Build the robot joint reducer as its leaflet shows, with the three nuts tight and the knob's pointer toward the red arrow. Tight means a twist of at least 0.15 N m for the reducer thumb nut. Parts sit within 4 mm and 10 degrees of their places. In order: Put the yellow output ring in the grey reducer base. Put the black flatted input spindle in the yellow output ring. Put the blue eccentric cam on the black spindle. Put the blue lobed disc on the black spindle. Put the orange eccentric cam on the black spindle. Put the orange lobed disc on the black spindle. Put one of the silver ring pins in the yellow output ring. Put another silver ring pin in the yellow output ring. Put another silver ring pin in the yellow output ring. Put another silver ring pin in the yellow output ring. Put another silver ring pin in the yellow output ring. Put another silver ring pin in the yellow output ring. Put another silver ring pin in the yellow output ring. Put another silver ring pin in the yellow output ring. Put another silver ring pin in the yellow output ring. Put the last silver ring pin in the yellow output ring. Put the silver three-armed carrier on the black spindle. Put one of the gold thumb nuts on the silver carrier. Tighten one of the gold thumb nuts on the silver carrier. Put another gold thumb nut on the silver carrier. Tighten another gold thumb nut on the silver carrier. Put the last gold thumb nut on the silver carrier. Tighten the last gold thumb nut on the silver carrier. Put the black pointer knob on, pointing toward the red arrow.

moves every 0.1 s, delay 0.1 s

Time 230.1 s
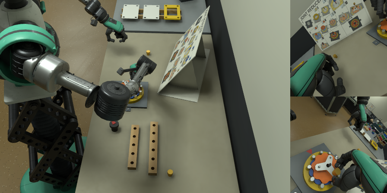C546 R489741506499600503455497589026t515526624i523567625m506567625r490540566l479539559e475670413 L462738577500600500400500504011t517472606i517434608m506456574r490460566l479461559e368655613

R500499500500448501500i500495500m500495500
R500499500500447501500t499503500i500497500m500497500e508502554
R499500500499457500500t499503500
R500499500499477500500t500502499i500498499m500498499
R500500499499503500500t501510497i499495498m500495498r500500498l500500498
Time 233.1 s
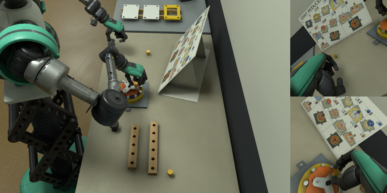C546 R490741506503600500594497535020t515527624i524562625m506563625r490542556l478542551e469682410 L462738578500600500400500504011t517472606i517434608m506456574r490460566l479461559e368654613

R499500499500447501500t500499500i500504500m500504500r500499502l500500503
R500500499501453501500i500503500r500499506l500499503e503471482
R500500499501459501500t500501500r500499505l501498506
R501500499501462501500i500502500e509471502
R501499499501465501500r500501504l500500503
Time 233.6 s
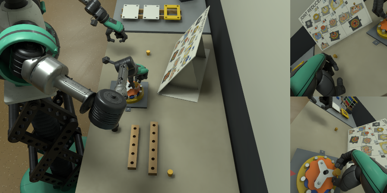C546 R489741506501600501533498594026t515526624i524567625m506567625r490540561l479540556e472666403 L462738578500600500400500504011t517472606i517434608m506456574r490460566l479461559e368655613

R502498500501467501500l500500502
R501500500500468501500r500500502l500500502
R500500501500464501500r500500502e501521513
R500499501501459501500r500499501
R499500500501454502500t500505500i500497500m500495500r500499501
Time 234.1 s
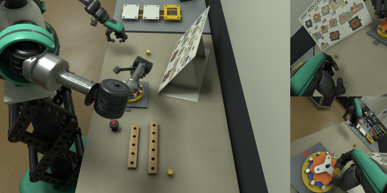C546 R489741506499600502470498595026t515526624i524568625m506567625r490541565l479540559e474669410 L462738578500600500400500504011t517472606i517434608m506456574r490460566l479461559e368655613

R500499500500450501500
R500499500500447500500i500497500m500495500
R500499500500447500500t500504500i500497500m500497500
R500499500499459501500t500499500i500497500
R500499500499479500500i500497501m501500500
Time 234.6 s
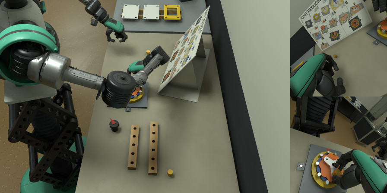C546 R489741506497600502409496541018t515530624i524564625m506562625r490540566l479540559e477673428 L462738578500600500400500504011t517472606i517434608m506456574r490460566l479461559e368655613

R500500500499506499500t499505499i499500500m500498499e501497496
R500501500499532499500t500514497i499497499m500495498r500501498l500500498
R500500499499548499500t501518495i499495498m499493497r500500497e495498453
R499500499500553500500t502518494i499494498m499492497l501500497
R499500500500552500500t503517494m499491496r500500497e490493454
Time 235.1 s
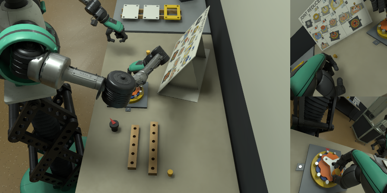C546 R489741506498600501420497560014t514532624i523561625m506561625r490540564l478540558e477672423 L462738578500600500400500504011t517472606i517434608m506456574r490460566l479461559e368655613

R499500500500548499500t503518494i499493498m500490496r500500497l501501498
R499500500500545499500t503517495l500500498
R499500500501540499500t503516495r499500497l500500498
R499500500501536499500
R499500500501535500500t503514496i499495499m499493498r500501497l500501498
